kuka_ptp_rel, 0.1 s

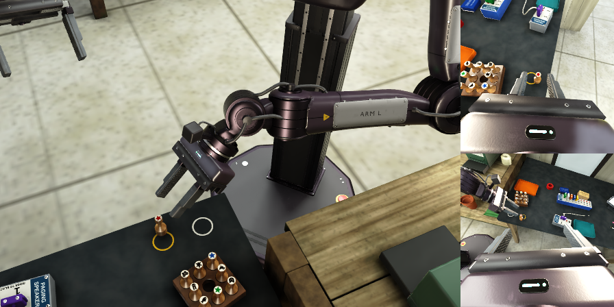R joints -5 76 21 113 -66 19 -134, 492 -298 1128, 47 62 -63, 88 -43 22, 110. L joints 22 20 -58 102 -3 -53 -140, 521 -74 908, 66 -38 -65, -50 -87 0, 41. Torso joints 787. Camera 879 222 1599, -57 -28 -78, -44 90 0

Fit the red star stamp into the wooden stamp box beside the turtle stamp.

R: PTP_REL {A1 -0.06, A2 -0.06, A3 0.03, A4 0.01, A5 -0.01, A6 -0.05, A7 -0.04}
L: PTP_REL {A1 0.90, A2 -1.55, A3 -0.29, A4 -2.88, A5 -0.04, A6 0.79, A7 -0.09}
L: GRIP(35.5)
